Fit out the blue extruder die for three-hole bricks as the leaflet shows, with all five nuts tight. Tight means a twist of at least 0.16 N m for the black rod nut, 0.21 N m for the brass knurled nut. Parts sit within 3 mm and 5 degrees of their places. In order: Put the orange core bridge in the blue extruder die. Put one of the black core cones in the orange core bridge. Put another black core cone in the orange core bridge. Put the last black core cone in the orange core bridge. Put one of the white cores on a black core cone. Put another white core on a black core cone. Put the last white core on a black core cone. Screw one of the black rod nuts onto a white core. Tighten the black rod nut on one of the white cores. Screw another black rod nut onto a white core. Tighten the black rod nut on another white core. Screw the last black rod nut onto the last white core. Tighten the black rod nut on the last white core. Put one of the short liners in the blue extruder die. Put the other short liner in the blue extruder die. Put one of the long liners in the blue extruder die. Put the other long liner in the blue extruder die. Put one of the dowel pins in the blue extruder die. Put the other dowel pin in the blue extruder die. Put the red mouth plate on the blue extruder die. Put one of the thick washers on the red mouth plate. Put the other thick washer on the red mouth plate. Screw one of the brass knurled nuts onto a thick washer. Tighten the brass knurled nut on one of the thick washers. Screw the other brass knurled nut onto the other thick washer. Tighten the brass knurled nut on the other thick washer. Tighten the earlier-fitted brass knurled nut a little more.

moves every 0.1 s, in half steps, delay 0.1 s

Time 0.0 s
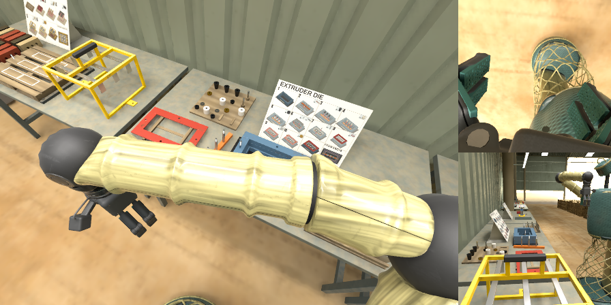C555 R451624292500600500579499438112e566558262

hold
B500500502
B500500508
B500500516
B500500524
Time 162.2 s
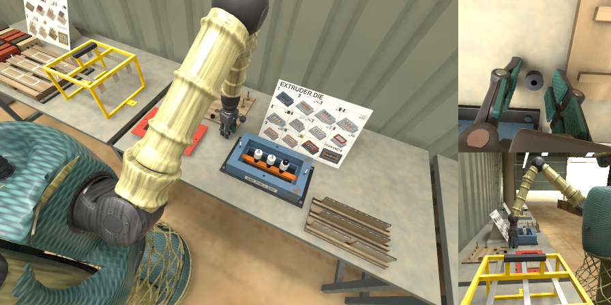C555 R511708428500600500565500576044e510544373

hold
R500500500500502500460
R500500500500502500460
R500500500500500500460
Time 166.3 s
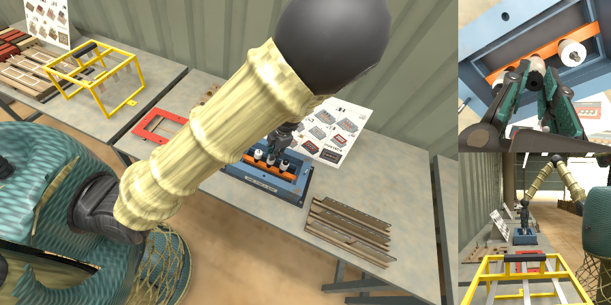C555 R559682377500600501467499594023e531528310

R500504500
hold
hold
R500502500500546500500
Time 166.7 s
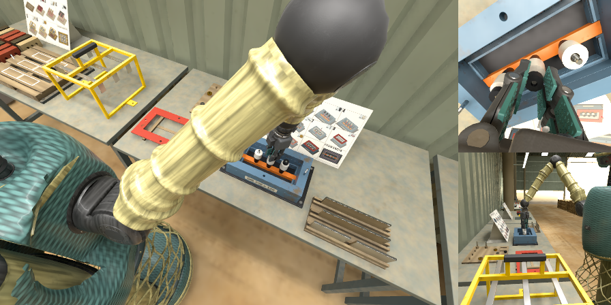C555 R559683377500600501467499594022e532528310

R498504500500592500500
R498504500498610500500e441474584
R498502500498612500500
R498502500498612500500
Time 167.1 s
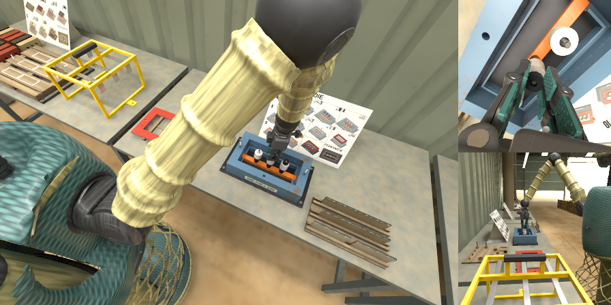C555 R559683377499600501529499596022e521523324

R498502500498614500500
R498502500498612500500
R498502500498612500500e445498578
R498502500498612500500
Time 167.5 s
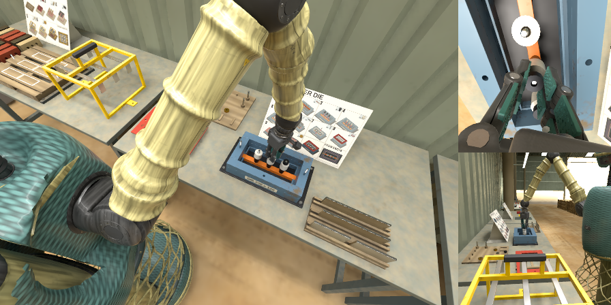C555 R559683377500600501590500543022e510522338

R498502500498612500500
R498504500498612500500
R498504500500610500500e445514576
R496504499500612502500
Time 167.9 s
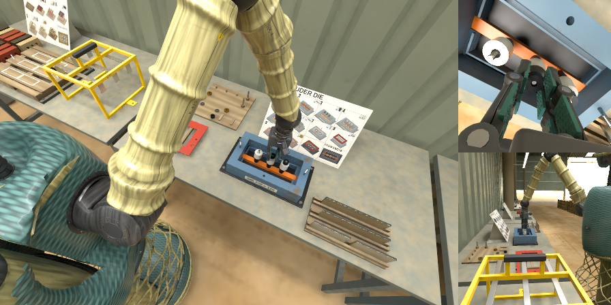C555 R559683377500600501593500462022e499523353

R496504501498612502500
R496504501498612502500
R496504501498612500500
R496504499498612500500
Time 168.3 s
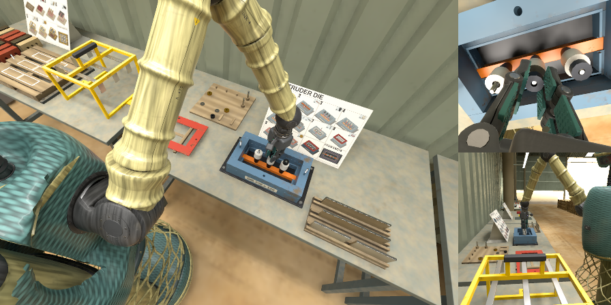C555 R559683377500600500535500406022e487528369

R496504499500612502500e443548584
R496504501500610502500
R496504501498612500500
R496504501498612500500
